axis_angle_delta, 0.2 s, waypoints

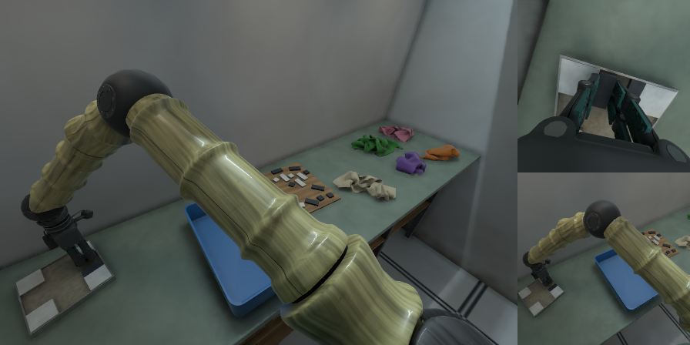R 807 184 46, 0 1 -100, -97 -26 -1, 25. Base. Camera 122 -50 707, 66 -46 -60, -57 -82 0

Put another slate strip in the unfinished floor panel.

position: 0.0 0.0 -0.3; gripper: 2.0
